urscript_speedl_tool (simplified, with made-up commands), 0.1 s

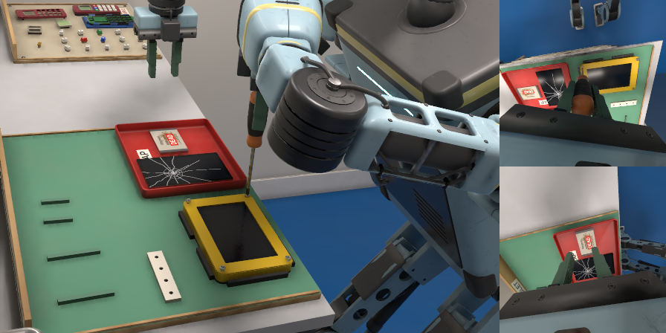R -100 545 1231, 2 100 2, 93 -2 36, 34. L 80 514 1012, 1 100 1, -1 1 -100, 29. Base. Camera 708, 7 52 85, 99 -13 0

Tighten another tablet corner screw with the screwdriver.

right: speedl(in_tool([0.000, 0.000, 0.000, 0.00, 0.00, 0.00]), a=5)
right: rq_move(176)
left: speedl(in_tool([-0.016, 0.014, -0.056, 0.04, 0.00, -1.71]), a=5)
left: rq_move(255)
set_base([0.000, 0.000, 0.00])
